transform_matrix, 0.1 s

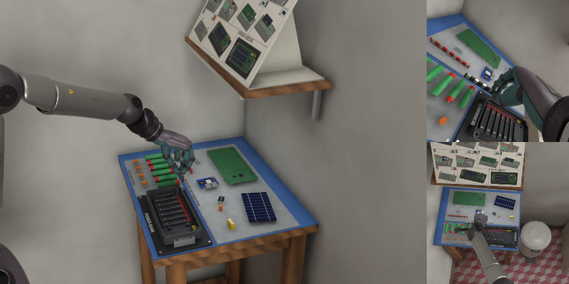R 607 48 81, 4 -10 -99, 95 -30 7, 1, tips 15 40 124, 24 55 125, 6 55 125, -10 42 56, -22 42 51. Base. Camera -9 -928 771, 53 71 -47, 80 -60 0
matrix: 0.306 0.951 0.039 0.607 0.949 -0.301 -0.097 0.048 -0.080 0.066 -0.995 0.081; gripper: 0.001; thumb: 0.015 0.040 0.124; index: 0.024 0.055 0.125; middle: 0.006 0.055 0.125; ring: -0.010 0.042 0.056; little: -0.022 0.042 0.051
base: 0.000 0.000 0.000

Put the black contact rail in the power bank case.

matrix: 0.304 0.953 0.020 0.551 0.945 -0.299 -0.134 0.009 -0.121 0.059 -0.991 0.081; gripper: 0.000; thumb: 0.016 0.050 0.120; index: 0.023 0.051 0.124; middle: 0.005 0.050 0.123; ring: -0.010 0.042 0.057
